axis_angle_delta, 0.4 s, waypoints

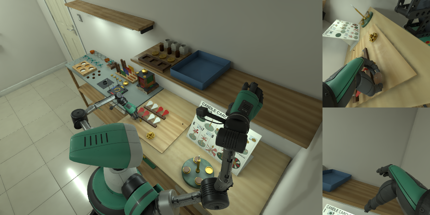R 465 -303 676, 63 44 -64, 73 -5 68, 96, tips 15 -12 123, 21 106 124, 4 106 125, -13 107 122, -28 104 102. L 421 482 29, 18 4 -98, -18 98 1, 32, tips 15 -23 124, 24 -70 125, 6 -70 125, -10 -40 61, -21 -40 55. Base. Camera -23 -514 1133, 43 58 -70, 75 -66 -9

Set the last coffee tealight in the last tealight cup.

right position: 0.0 0.0 0.0; rotation: 0.96 0.19 -0.20 0.5; index: 0.0 0.0 0.0; middle: 0.0 0.0 0.0; ring: 0.0 0.0 0.0
left position: 0.0 -0.3 2.2; rotation: -0.40 -0.15 -0.90 0.6; gripper: 1.7; thumb: 0.1 -1.0 -0.2; index: -0.1 0.5 -0.1; middle: 0.0 0.4 -0.1; ring: 0.0 -0.1 -0.4; little: 0.0 -0.1 -0.3
base: 0.0 0.0 0.0
